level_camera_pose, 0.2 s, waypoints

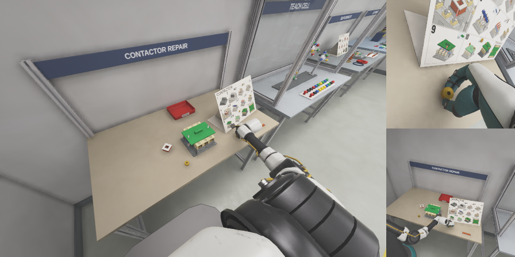R 321 693 601, 0 100 0, 9 0 100, 20, tips 14 30 124, 24 65 125, 6 64 125, -10 43 56, -22 42 51. Base. Head -32 46. Camera 709, 0 72 69, 100 0 0
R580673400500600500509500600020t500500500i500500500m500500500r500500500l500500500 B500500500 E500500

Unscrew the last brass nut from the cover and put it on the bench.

R580673400500600500509500600006t501506499i499496499m500498500r500499500
